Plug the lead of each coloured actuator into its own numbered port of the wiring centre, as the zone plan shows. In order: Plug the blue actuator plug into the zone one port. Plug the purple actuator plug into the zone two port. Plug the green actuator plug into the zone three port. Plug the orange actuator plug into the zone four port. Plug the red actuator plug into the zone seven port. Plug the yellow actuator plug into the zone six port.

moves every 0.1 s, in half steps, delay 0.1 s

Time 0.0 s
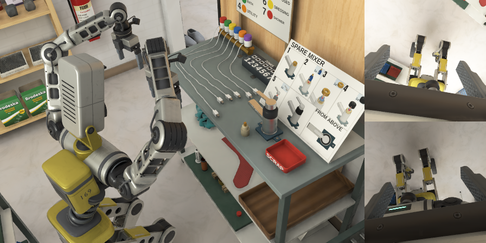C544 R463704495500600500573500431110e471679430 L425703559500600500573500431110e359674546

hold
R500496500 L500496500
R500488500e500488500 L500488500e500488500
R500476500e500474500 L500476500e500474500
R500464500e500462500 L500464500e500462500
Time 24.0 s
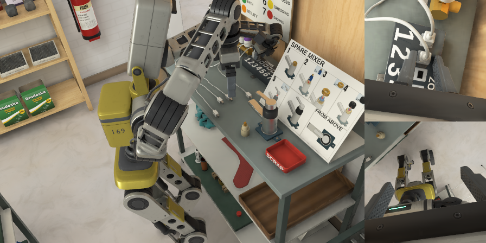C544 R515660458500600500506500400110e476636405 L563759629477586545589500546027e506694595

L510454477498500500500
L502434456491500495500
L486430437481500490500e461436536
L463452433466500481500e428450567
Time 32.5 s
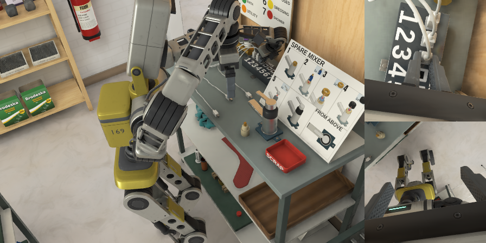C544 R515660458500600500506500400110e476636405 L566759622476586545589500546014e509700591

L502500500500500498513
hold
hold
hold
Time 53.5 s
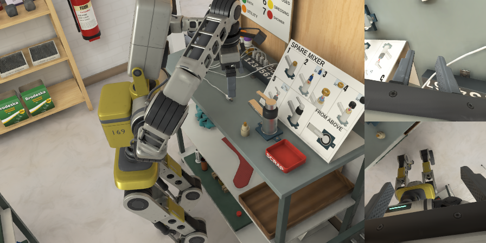C544 R515660458500600500506500400110e476636405 L537749587525585453507547588036e452700624

L457522476499560446500
L461522476500558442500
L463524475498552440500
Re500500498 L466526477496546440500e465500495
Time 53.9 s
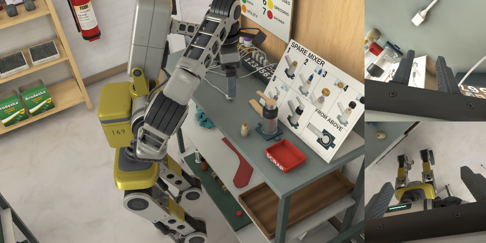C544 R515660458500600500506500400110e476636405 L528753581533573440560533573036e440697624

L470524479493536446500
L478522480491526455500
L482524484495516468500
L489522487496510480500
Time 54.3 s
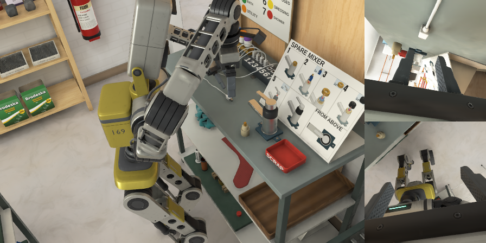C544 R515660458500600500506500400110e476636405 L522759577540555427585507552035e435697624

hold
L500504498
hold
hold
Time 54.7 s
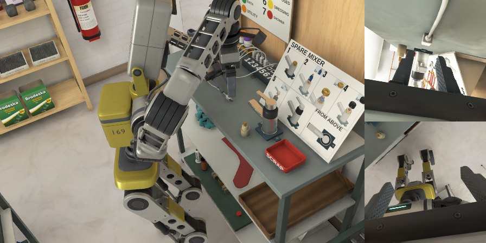C544 R515660458500600500506500400110e476636405 L520762575542550424587500548035e435698624

L507522485500500500489
L512542475
L510540479
L505526491
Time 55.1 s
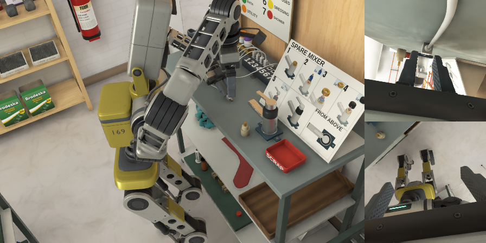C544 R515660458500600500506500400110e476636405 L522767572542550424588500548024e439699624

L502512498
hold
L500500500
L500500500500500500475
hold
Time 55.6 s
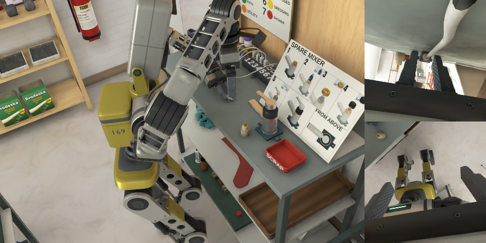C544 R515660458500600500506500400110e476636405 L522769571542550424587500548024e442700624

hold
hold
hold
hold
L506476503502498502500
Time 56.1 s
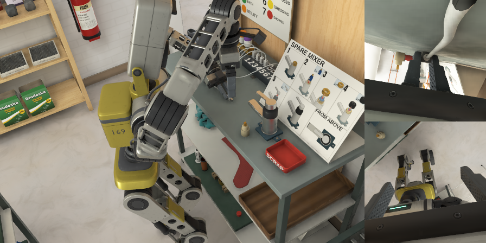C544 R515660458500600500506500400110e476636405 L522769571542550424587500549015e442700624

L515452507503496510500
L523444512505488526500
L530448517508480539500
L534452521509470549500
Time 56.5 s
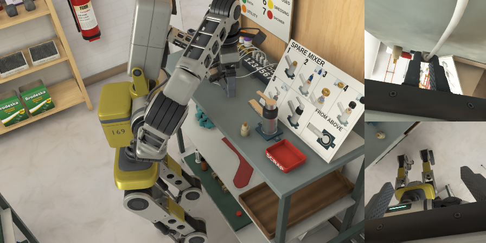C544 R515660458500600500506500400110e476636405 L525762572540555427585507552015e440699624

L536456521506460556500
L538460522502452558500
L540462522502446560500
L543464524502440558500
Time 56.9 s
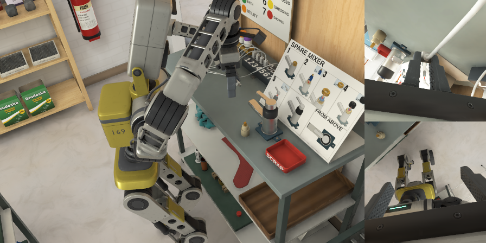C544 R515660458500600500506500400110e476636405 L532752577533573440560533573015e445699625

L545464524500436556500
L545464526497432553500
L547464527493430547500
L549466527488428541500
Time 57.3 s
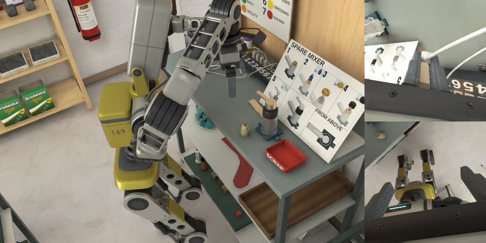C544 R515660458500600500506500400110e476636405 L542744582524585453505548588015e458700624

L549468529484428540500
L549470529482428538500
L549472527481428536500
L549476527481426536500
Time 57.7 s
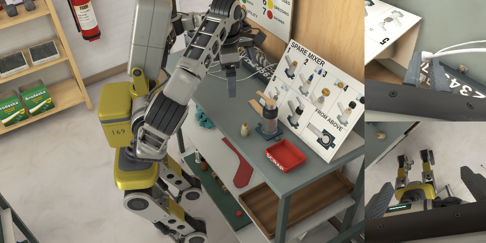C544 R515660458500600500506500400110e476636405 L554736589522587455441549565014e471699620

Re500500500 L549480527482426538500e546484481
L547482527480426538500
L545486526481426536500
L543492524481428536500
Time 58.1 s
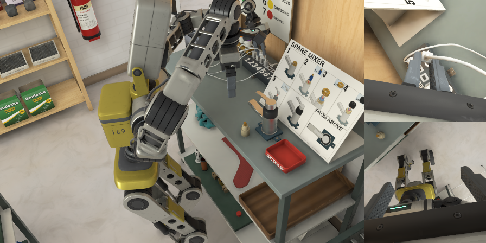C544 R515660458500600500506500400110e476636405 L563732594523586455409535523014e479697617

L545498526482428538500
L545510526481432536500
L543542524487446527500
L532572519492464517500
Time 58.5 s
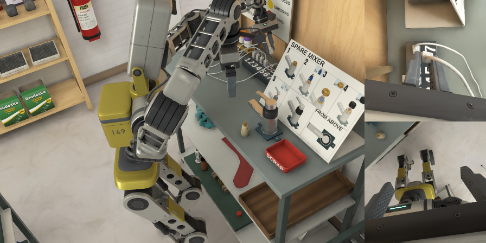C544 R515660458500600500506500400110e476636405 L572732600522586455405509469015e490695611

L517584512
L507578505500496502500
L502560500
L500538498
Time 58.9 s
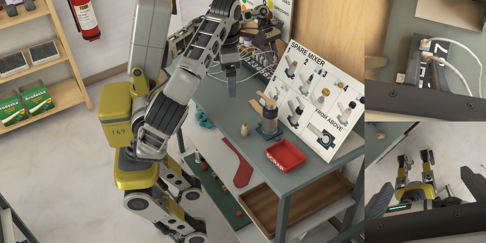C544 R515660458500600500506500400110e476636405 L577750602522587455411499454015e495702607

L498518500
hold
hold
hold
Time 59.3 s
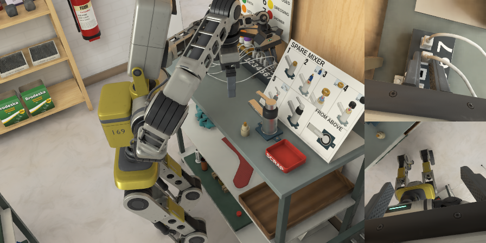C544 R515660458500600500506500400110e476636405 L576753602522587455411500454015e495703607

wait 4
L500506502
L498514502
L498518500
L500516500
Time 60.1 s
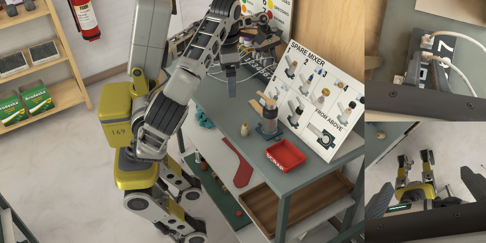C544 R515660458500600500506500400110e476636405 L576755603522587455411500454015e495704607

L500514500
L500512500
L500512500
hold
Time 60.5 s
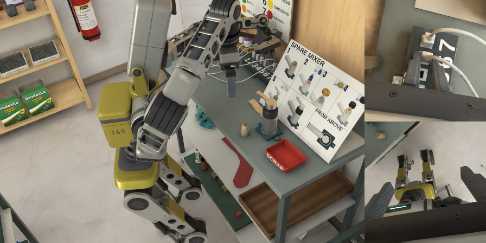C544 R515660458500600500506500400110e476636405 L576757603523586455411500454015e495705607

hold
hold
L500512500
L502520500
L502526500
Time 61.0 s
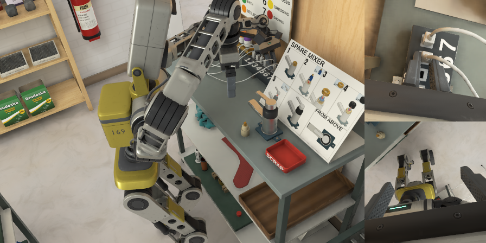C544 R515660458500600500506500400110e476636405 L576758603523586455411500454015e495705607

L502530500
L500530500
hold
hold
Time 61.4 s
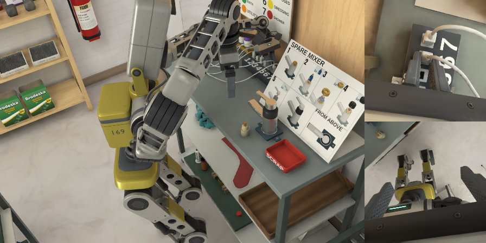C544 R514660458500600500506500400110e476636405 L576759603523586454411500454015e495706606

L502510500
L502502500
L502498500
L500498500502498500513
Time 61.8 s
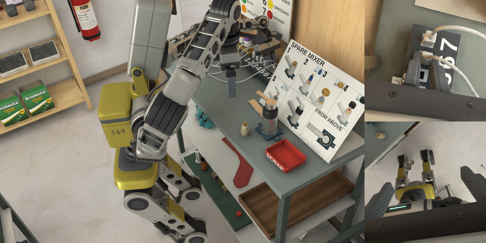C544 R515660458500600500506500400110e476636405 L576759603522586455411499455014e495706606

hold
L500500500
hold
L500496500
L497474506
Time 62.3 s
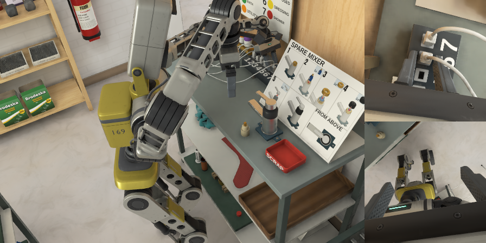C544 R515660458500600500506500400110e476636405 L576759603523587456411500454027e495706607

L491446515
L484414524
L473396529
L443404530500496500500
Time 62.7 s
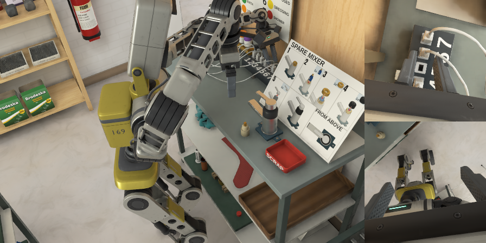C544 R515660458500600500506500400110e476636405 L575748605523587456411500454027e493701608

L414428527500490500540
L392452525500486500540
L385468519498484500540
L395484514498486500540
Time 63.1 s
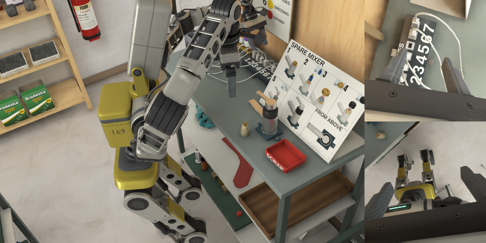C544 R515660458500600500506500400110e476636405 L558732612526587458415501448068e474696619

L413492511498488502527
L436498506498492502500
L456500502500494500500
L476502500
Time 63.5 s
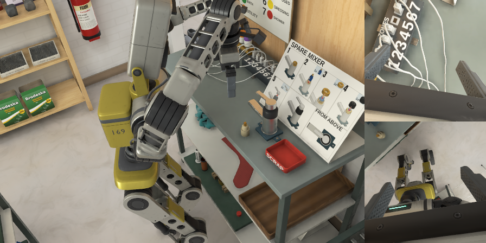C544 R515660458500600500506500400110e476636405 L539729614530587460420500440109e453697624

hold
hold
hold
hold
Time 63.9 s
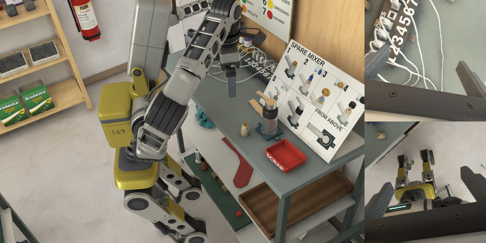C544 R515660458500600500506500400110e476636405 L536729614531587461421501439109e450697625

hold
hold
hold
hold
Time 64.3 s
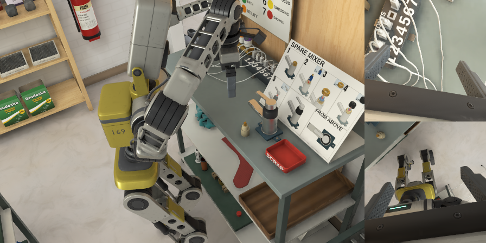C544 R515660458500600500506500400110e476636405 L536729614531587461421500439109e450697625

hold
hold
hold
hold
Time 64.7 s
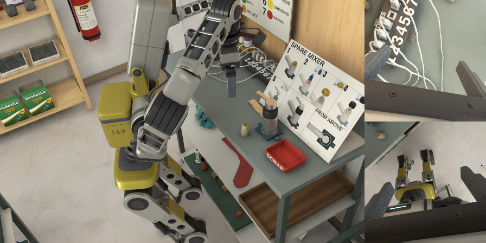C544 R515660458500600500506500400110e476636405 L536729614531587461421500439109e450697625

done
